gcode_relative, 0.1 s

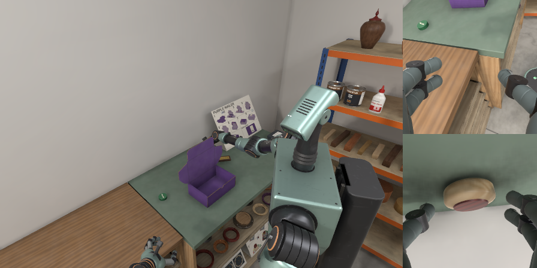R 643 -676 28, 71 -15 -69, 31 94 11, 83, tips 0 -51 145, 12 50 147, -12 50 146. L 505 141 130, 3 -85 -53, -94 15 -30, 66, tips 0 42 146, 12 -40 146, -12 -41 147. Base. Camera 156 662 1008, 28 -81 -51, -95 -30 -4

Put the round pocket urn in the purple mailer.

T1 G91 G1 X0.7 Y0.1 Z-0.8 A0.0 B0.0 C0.0 S76.7
T1 M100 (thumb) 0.0 6.2 0.0
T1 M100 (index) 0.0 -4.3 0.0
T1 M100 (middle) 0.0 -5.3 0.0
T2 G91 G1 X0.0 Y0.0 Z0.0 A0.0 B0.0 C0.0 S66.3
